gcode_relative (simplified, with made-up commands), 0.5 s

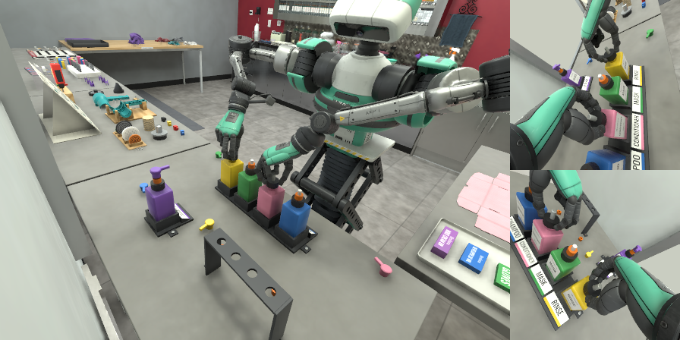R 429 -176 155, -1 0 -100, 89 46 0, 28, tips 15 25 124, 25 67 125, 5 69 125, -10 41 57, -22 41 51. L 433 13 155, 1 1 -100, -57 82 0, 27, tips 16 -25 124, 24 -66 125, 7 -69 125, -10 -42 57, -22 -41 51. Base. Camera 901 392 561, -61 -59 -53, -73 68 8

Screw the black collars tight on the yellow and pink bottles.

T1 G91 G1 X0.1 Y0.1 Z0.1 A-0.1 B-0.2 C-36.0 S12.8
T2 G91 G1 X1.1 Y-0.4 Z0.0 A0.2 B0.5 C-35.8 S12.5
T2 M100 (ring) 0.4 -1.7 -0.9
